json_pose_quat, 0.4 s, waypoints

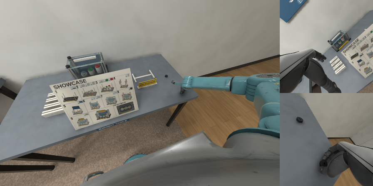R 460 -513 798, 0 0 -100, 49 -87 0, 20, tips 15 27 124, 24 62 125, 6 62 125. L 423 377 1213, 0 0 -100, -100 0 0, 96, tips 15 12 123, 21 -106 124, 4 -106 125. Base. Head -20 52. Camera 127 -26 1390, 58 -21 -79, -34 -94 0
{"right": {"position": [0.460, -0.513, 0.798], "rotation": [0.002, 0.967, 0.253, 0.001], "gripper": 0.020, "thumb": [0.015, 0.027, 0.124], "index": [0.024, 0.062, 0.125], "middle": [0.006, 0.062, 0.125]}, "left": {"position": [0.423, 0.377, 1.213], "rotation": [0.001, 0.707, -0.707, 0.000], "gripper": 0.096, "thumb": [0.015, 0.012, 0.123], "index": [0.021, -0.106, 0.124], "middle": [0.004, -0.106, 0.125]}, "base": [0.000, 0.000, 0.000], "head": [-0.347, 0.906]}

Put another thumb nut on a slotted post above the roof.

{"right": {"position": [0.460, -0.512, 0.810], "gripper": 0.005, "thumb": [0.016, 0.043, 0.120], "index": [0.023, 0.053, 0.122], "middle": [0.006, 0.055, 0.122]}, "left": {"rotation": [0.000, 0.707, -0.707, 0.000]}}
